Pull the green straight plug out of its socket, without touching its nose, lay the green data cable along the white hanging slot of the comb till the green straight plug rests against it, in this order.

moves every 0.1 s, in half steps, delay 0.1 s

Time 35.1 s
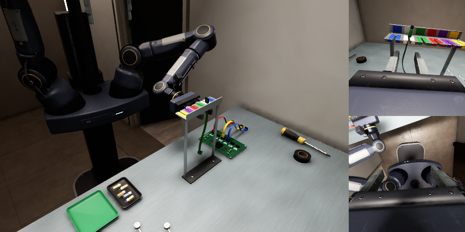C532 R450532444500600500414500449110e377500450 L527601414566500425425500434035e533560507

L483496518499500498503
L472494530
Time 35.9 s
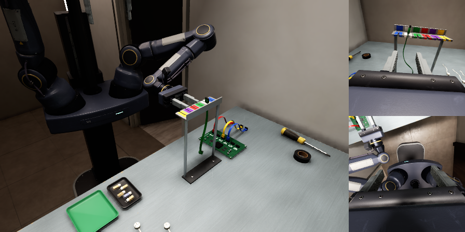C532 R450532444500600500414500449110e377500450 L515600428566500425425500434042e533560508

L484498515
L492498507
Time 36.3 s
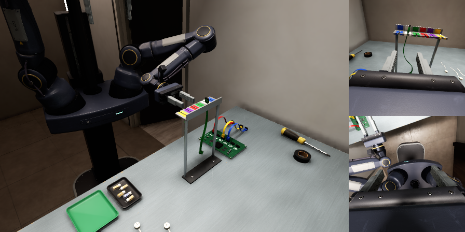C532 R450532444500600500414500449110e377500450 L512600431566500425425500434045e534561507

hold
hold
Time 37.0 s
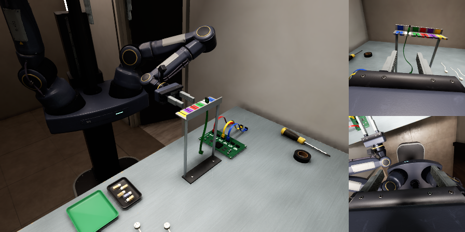C532 R450532444500600500414500449110e377500450 L512599431566500425425500434045e534561507

done
